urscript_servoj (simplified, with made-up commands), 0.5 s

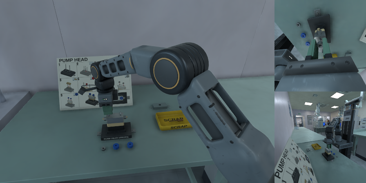R joints -41 40 72 0 67 127, 483 362 135, 0 0 -100, 100 5 0, 17. Torso joints 456. Base. Camera -86 253 544, 87 -3 -49, -5 -100 -2
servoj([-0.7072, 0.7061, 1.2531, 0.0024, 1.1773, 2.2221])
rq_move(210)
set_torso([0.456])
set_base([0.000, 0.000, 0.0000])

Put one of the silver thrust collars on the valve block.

servoj([-0.7074, 0.7291, 1.2758, 0.0027, 1.1312, 2.2225])
rq_move(255)
set_base([0.000, 0.000, 0.0003])
